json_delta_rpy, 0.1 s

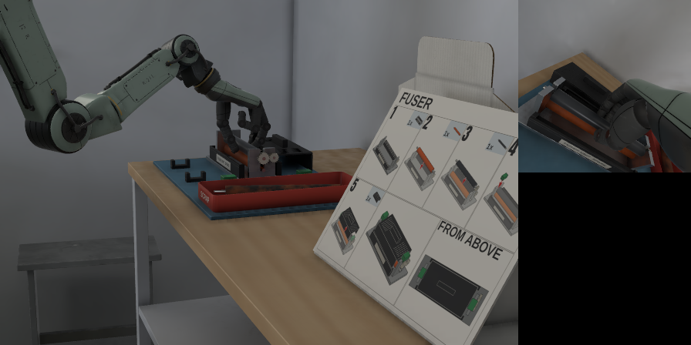R 667 201 72, 13 -2 -99, 98 -12 14, 23, tips 19 33 149, 31 76 150, 8 76 150, -13 52 67. Base. Camera -44 -1432 411, 41 89 -22, 91 -42 1

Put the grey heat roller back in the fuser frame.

{"arm": {"position": {"x": 0.0, "y": 0.1, "z": 2.2}, "grip": 0.21, "thumb": {"thumb_x": -0.2, "thumb_y": -1.3, "thumb_z": -0.7}, "index": {"index_x": -0.5, "index_y": 1.1, "index_z": 0.2}, "middle": {"middle_x": 0.0, "middle_y": 1.0, "middle_z": -0.3}}}
